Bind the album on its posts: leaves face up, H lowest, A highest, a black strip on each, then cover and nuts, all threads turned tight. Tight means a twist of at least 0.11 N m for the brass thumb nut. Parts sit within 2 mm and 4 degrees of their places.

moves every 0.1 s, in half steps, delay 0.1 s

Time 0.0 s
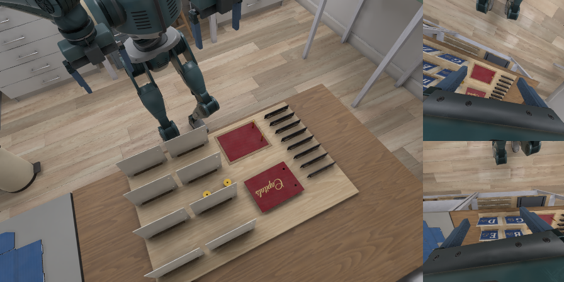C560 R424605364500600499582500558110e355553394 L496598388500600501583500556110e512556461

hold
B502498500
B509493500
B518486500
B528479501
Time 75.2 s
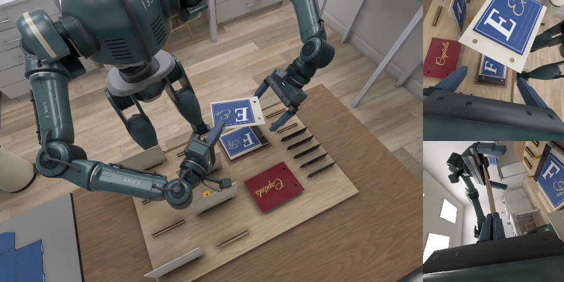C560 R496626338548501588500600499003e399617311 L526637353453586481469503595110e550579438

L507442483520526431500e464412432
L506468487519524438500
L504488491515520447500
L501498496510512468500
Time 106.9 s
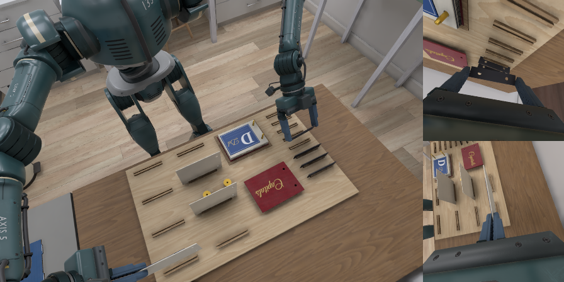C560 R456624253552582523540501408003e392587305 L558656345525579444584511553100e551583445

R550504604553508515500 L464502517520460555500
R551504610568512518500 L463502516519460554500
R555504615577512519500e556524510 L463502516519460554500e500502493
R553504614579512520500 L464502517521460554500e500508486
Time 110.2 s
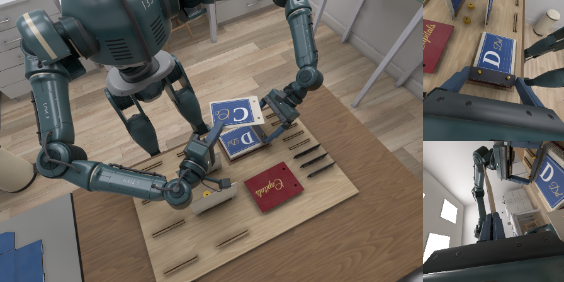C560 R496626338548500588500600500003e398618311 L526664355436571470459501591100e551596441

L500502500
hold
hold
L500500500500500500511
hold
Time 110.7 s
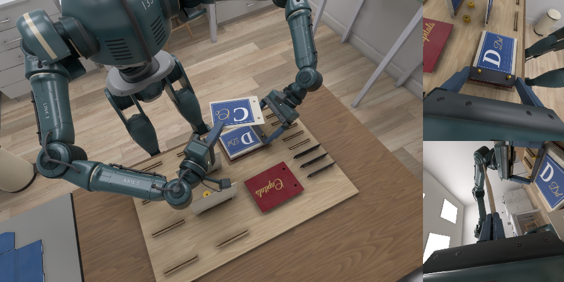C560 R496625338548500588500600500003e398618311 L526664355436571470459501591100e551596441

hold
hold
L500498500
L500492500e501486496
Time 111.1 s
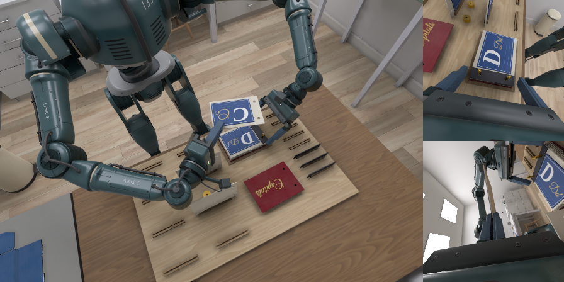C560 R496625338548500588500600500003e398618311 L526664355436571470459501591110e551596441

L500480500e501484503
L500454500e503480509
Re500502500 L500428500501502498500e501468513
L502406494503504488500
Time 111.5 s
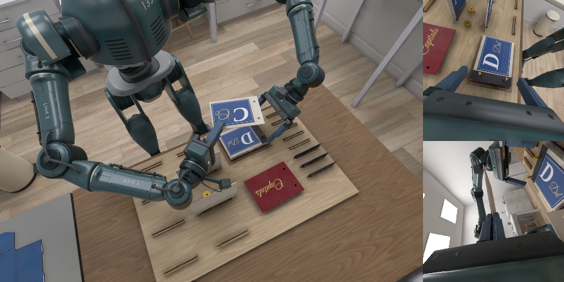C560 R496625338548500588500600500003e398618311 L526658355436571470459501591110e551593442

L501400488507510478500
L502398482514516459500
L505404482518522442500e476404447
L504426481519526430500e465400435
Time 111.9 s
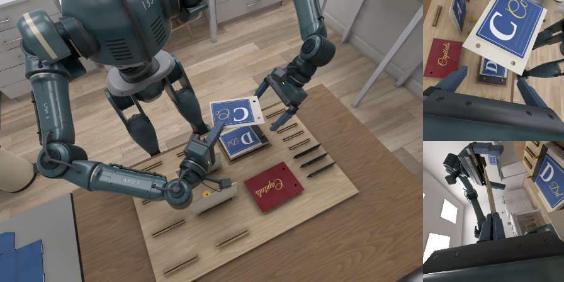C560 R496625338548500588500600500003e398618311 L527635352456588483470503595110e549576436

L505452482520528429500e457412429
L505476486517524439500
L504492491513516456500
L502500497507510476500
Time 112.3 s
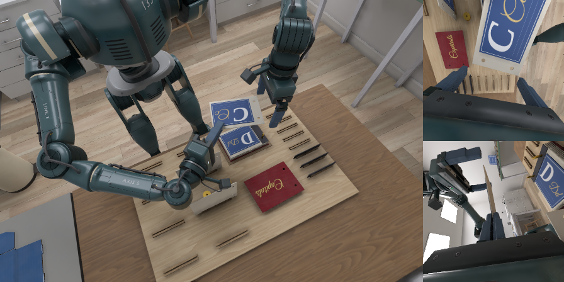C560 R496625338548500588500600500003e398618311 L527628349496600499487501599110e541562424

L502500501504504491500
hold
L500502500500500500500
hold
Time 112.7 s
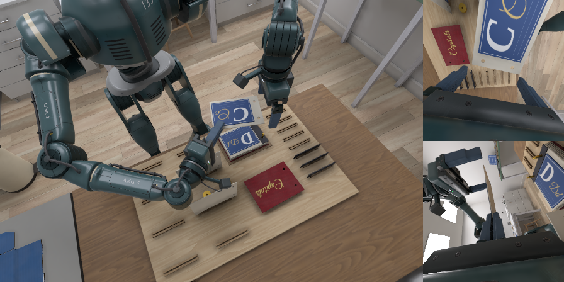C560 R496625338548500588500600500003e398618311 L528628349500600500489500599110e540561423

hold
L493500500
L484500499
L470502498499500502500
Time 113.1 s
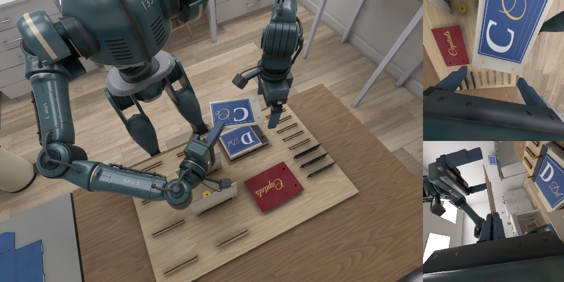C560 R496625338548500588500600500003e398618311 L527628349500600500489500599110e540561423

L460502499
L464502500499502502500
L474502499
hold
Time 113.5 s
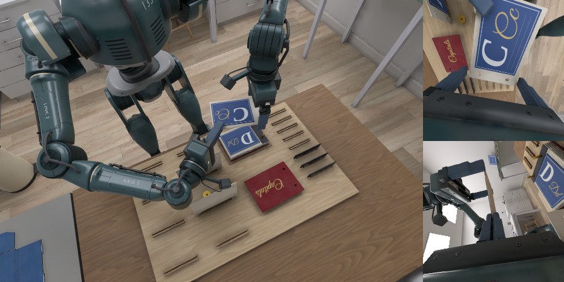C560 R496625338548500588500600500003e398618311 L520629349500600499490500599110e539560421

L496500499
hold
L500500500500500500484
hold
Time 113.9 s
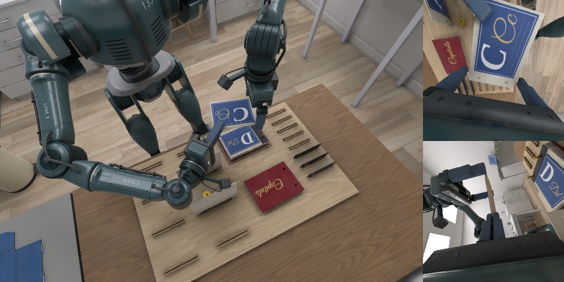C560 R496625338548500588500600500003e398618311 L519629349499600499490500599110e539560421

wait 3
L500500500500500500494
hold
hold
R500500500500500500523
hold
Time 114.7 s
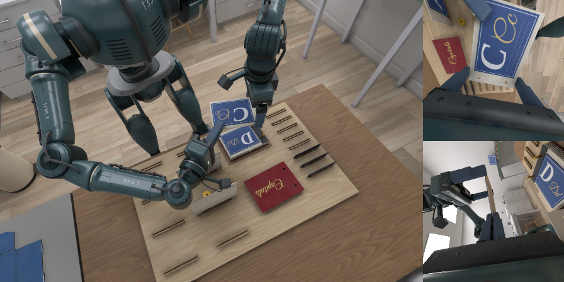C560 R496625338548500588500600500003e398618311 L519629349499600499490501599100e539560421

hold
hold
hold
hold
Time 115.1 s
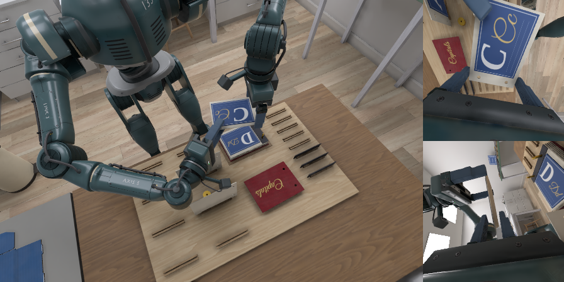C560 R496625338548500588500600500026e398618311 L519629349499600499490501599100e539560421

R497500493
R489500480
R480498462498500499500
R467498446494500498500
R461500444482498495500 L499500502500498500500
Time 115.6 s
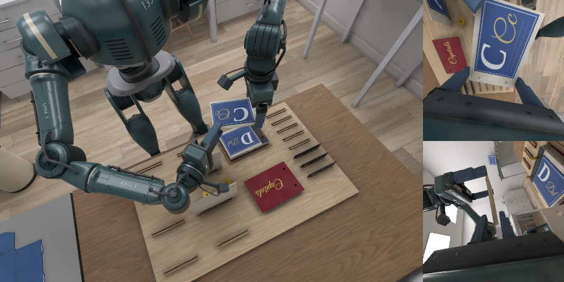C560 R494625334548500588500600499026e397618310 L519629349499600499490501599100e539560421

R459500457461494490500 L501500503500494500500
R456500472438490484500e470440477 L501504506500488500500
R452500474423486478500 L500514507500484500500e499494502
R446500473415486476500 L502528508500480500500
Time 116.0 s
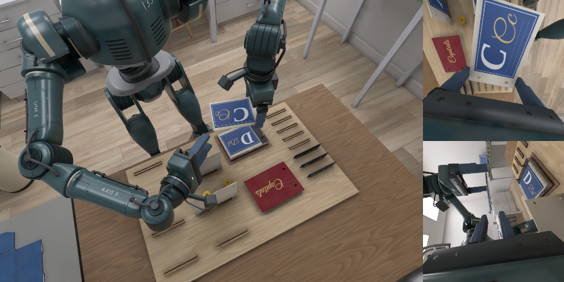C560 R486625325546520587508596473026e392610307 L519629349499600499486501599100e539560421

R444500472412486476500 L502544508501478498500
R445502470414486477500 L503560509501478498500
R447502471414486477500 L502568508501478498500
R449510472415486478500 L503572507500480500500
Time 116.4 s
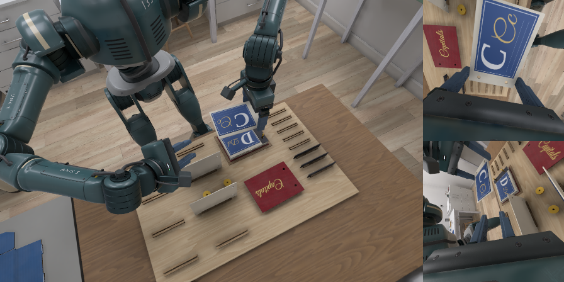C560 R473626319546565561529554421026e374595305 L519640351501600500469500595100e540563420

R448526474418486478500 L499572504500486500500
R457546478432488482500 L499566504500492500500e510538490
R471562485453492487500 L501556503e508536491
R486562493475496495500 L503542499500498500500e506528492
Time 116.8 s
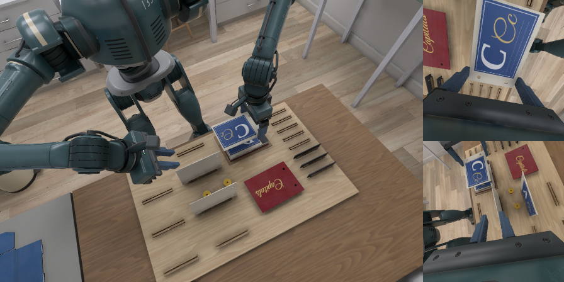C560 R464632314553581524540501408026e359594307 L519654353501600500460500592100e542570418

R494554498 L501526498
R498536499498500499500 L498514499
hold
R500504500
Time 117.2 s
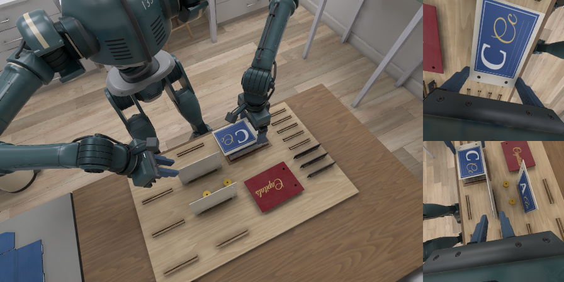C560 R462641313554582519541494409026e358596308 L519659352501600501460500592100e542572417

hold
hold
L508500503
L515500506
L522502510
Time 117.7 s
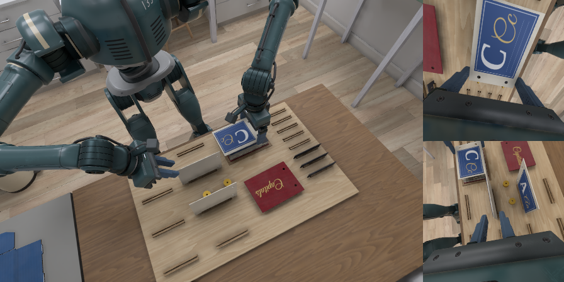C560 R462642313555582519541493409026e358597308 L520659353501600501460500592100e542572417

L522502510
L515500506
L506500502
L502506501
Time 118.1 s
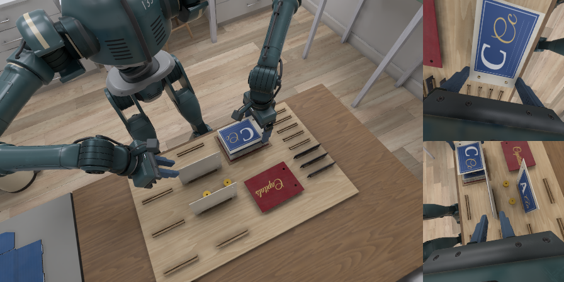C560 R462642313555582519541493409026e358597308 L524659354501600501460500592100e544573420

L500514500
L500524500
L500528500
L500524500e506524499
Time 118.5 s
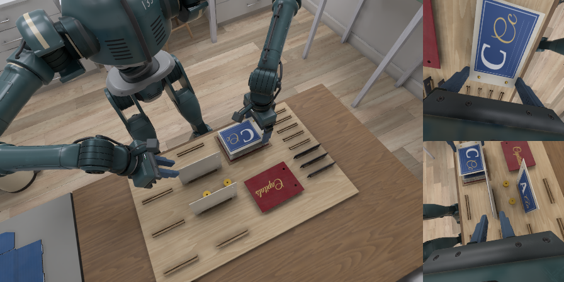C560 R462642313555582519541493409026e358597308 L524663354501600501460500592100e544575419

L500516500e506524502
Le503512502
hold
hold
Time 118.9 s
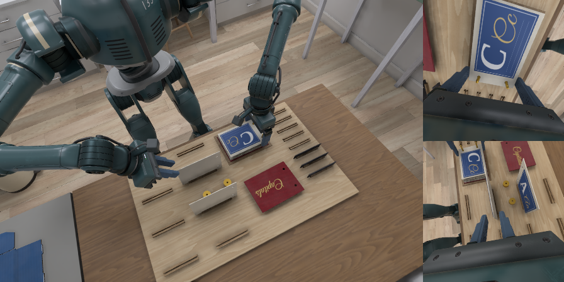C560 R463642313555582519541493409026e358597308 L524666354501600501460500592100e545578419

L500500500500500500511
hold
hold
hold
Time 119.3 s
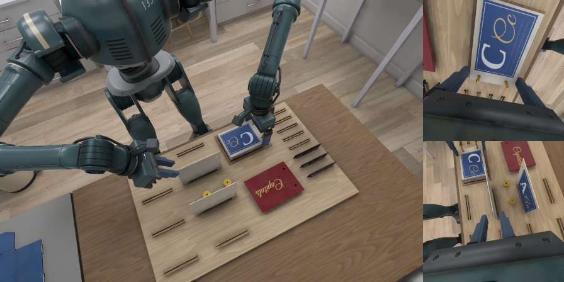C560 R462642313555582519541493409026e358597308 L524666354501600501460500592108e545578419

L501492498
L503478499500502500500
L513464495497510493500
L527458489495526487500
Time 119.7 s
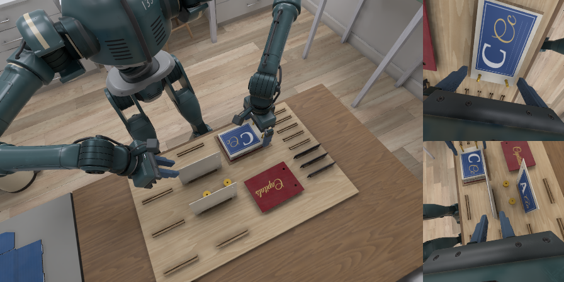C560 R462642313555582519541493409026e358597308 L524664354501600501460500592110e545577420

L545464480491542477500
L564482474488558468500
L575496469487568462500
L578500468486570461500e514518526
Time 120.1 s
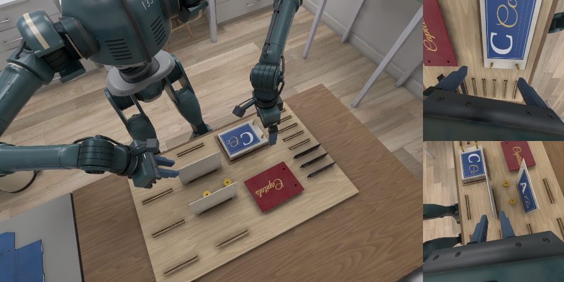C560 R462642313555582519541493409026e358597308 L535657350518598490495511599110e545574423

L579498467486570461500e516522533
L578500468486570461500e517526539
L576498467486570461500e517528543
L572500469486570461500e516530547
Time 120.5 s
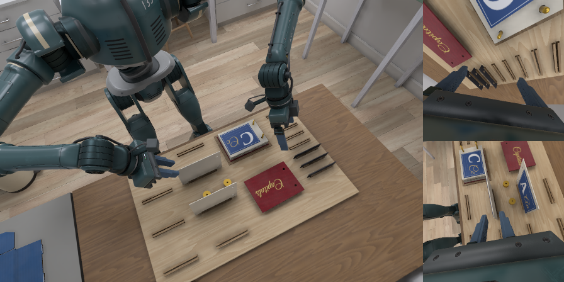C560 R462642313555582519541493409026e358597308 L551657343533588467547515587110e549579430

L560504476484570463500e515534549
L540510484484566463500e512534550
L522518493487554469500e508532534
L507528497492536480500e505526525
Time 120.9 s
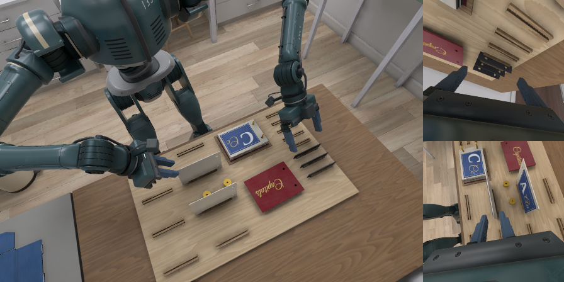C560 R462642313555582519541493409026e358597308 L562658338533576444582507557110e551584438

L503526499495520489500
L500518500
hold
hold
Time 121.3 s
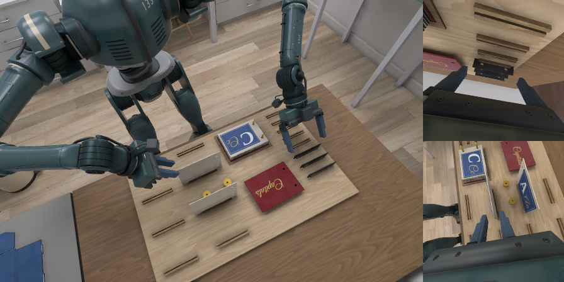C560 R462642313555582519541493409026e358597308 L563663338529571435591500541110e551589441

hold
R503504499 L501506498
R507510500502500501500 L501512496
R515522503505500503500e521502495 L504522491501500498500
R524532504507500505490e532506493 L506528487
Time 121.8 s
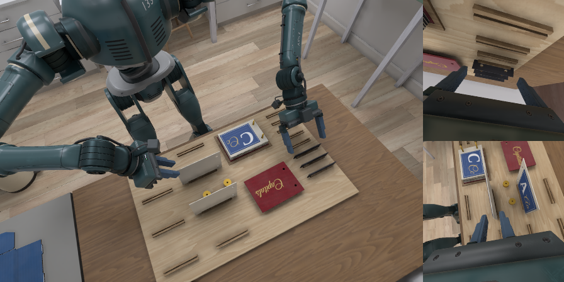C560 R463643313554582519541494409026e359597308 L563664338529571435591500541110e551589440

R527534504506500502500e529510493 L507524490
R522532503506502502500 L503516495
R513518502 L501506498
R506506502
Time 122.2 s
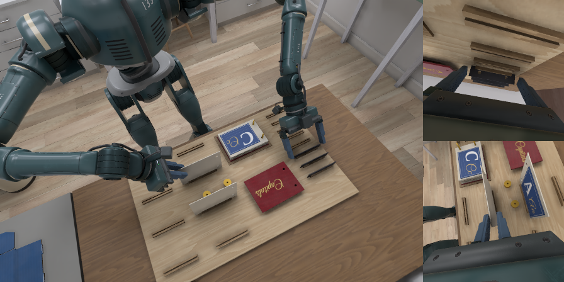C560 R468649314553582523541499409016e364599306 L564669336529571436591499541110e551592437

hold
hold
hold
R500500500500500500484 L500502500500500500484
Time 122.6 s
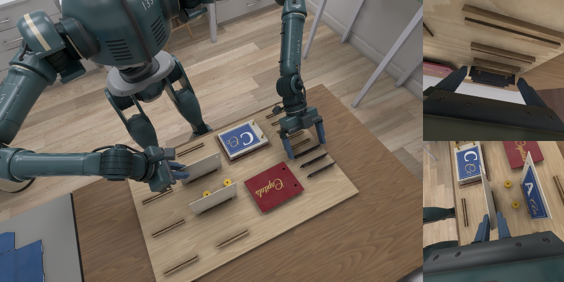C560 R469650314553582523540500408016e365599306 L564669336530571436591499541110e551592437

hold
L500500500
hold
hold
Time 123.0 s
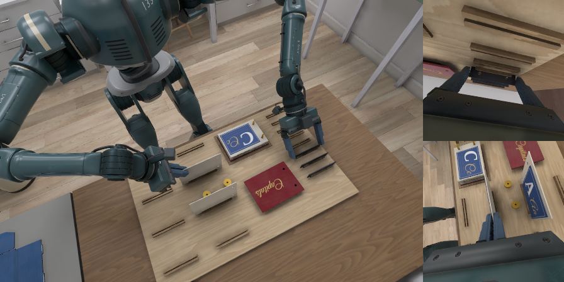C560 R469650314553582523541500409003e365599306 L564669336530571436591499541100e551592437

L500500500500500500494
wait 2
R501488498 L500488500
R501474498 L500474500
R501444498 L500450500
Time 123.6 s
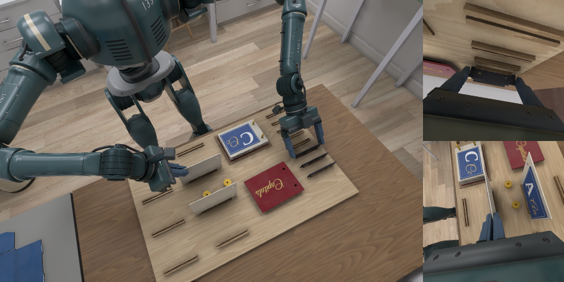C560 R469648314552582524541500409003e366599306 L564666336530571436591499541100e551591437

R500420500 L499436502502498504500
R500402500502500501500 L492444504504490515500e499470512
R500404500508500503500 L486468510511480527500e499482502
R503424502524504507500 L474490516517468543500e497484493
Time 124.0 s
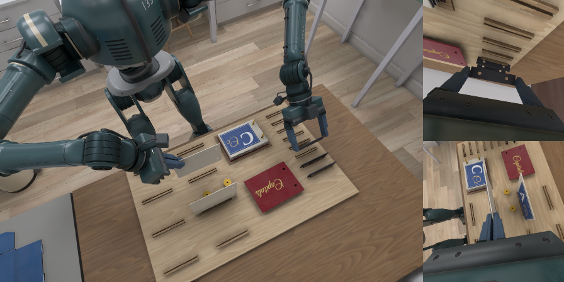C560 R469630314552582524540502408003e366592306 L562656337527576440588506548100e551585439

R508450506542506509500 L463498523520458555500
R519476515557510515500 L455502527521454561500
R531494526568512518500 L452500528523454562500
R540504537571512520500 L451502529524454565500
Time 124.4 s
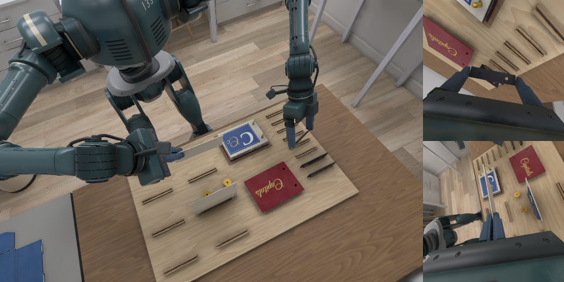C560 R471623316547575547534534412003e371592305 L555656341512589457565526571100e550583438

R547506542571512520500 L452502530524454565500
R550506544571512520500 L452502530524454565500
R552506545572512518500e556546507 L452500530525452563500e503512502
R552504545572512518500 L452500530525452563500e502514504
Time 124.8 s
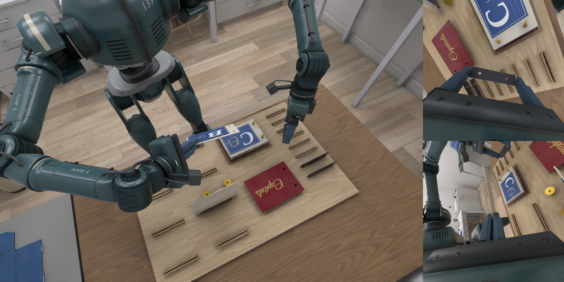C560 R481624325543548576520577440003e384600305 L545656348481594472523532592100e551585437

R550504544570514519500 L452500530523454562500e503520517
R550506544565512518500 L452502530522454564500e504528522
R547504542559510516500 L454504529521456561500e503524524
R539504534544508511500 L461508524518462551500e504526522
